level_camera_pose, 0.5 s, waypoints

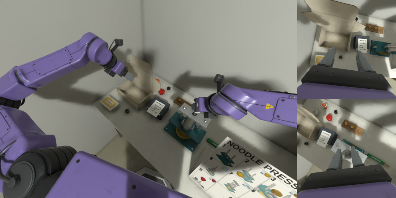R 219 405 272, 2 87 50, 100 0 -4, 30. L -112 370 441, 34 87 37, 74 0 -67, 64. Base. Camera 693, 0 79 62, 100 0 0
R555601318502587550600500496030 L472592360534587537574500433064 B500500500

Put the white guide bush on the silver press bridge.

R555605318502587550600500496020
